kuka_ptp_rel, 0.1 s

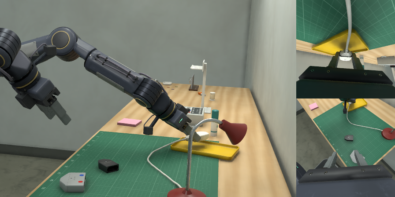R joints 61 6 62 127 11 23 -59, 417 -156 168, 45 45 -77, 70 -71 -1, 56. L joints -11 75 2 45 -77 41 -101, 799 130 44, 69 29 -66, -39 92 1, 39. Torso joints 517. Camera 605 -1149 422, 3 98 -20, 100 -3 4

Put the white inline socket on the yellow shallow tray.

L: PTP_REL {A1 -0.37, A2 0.23, A3 -1.08, A4 0.82, A5 -1.19, A6 -0.86, A7 2.36}
L: GRIP(29.8)
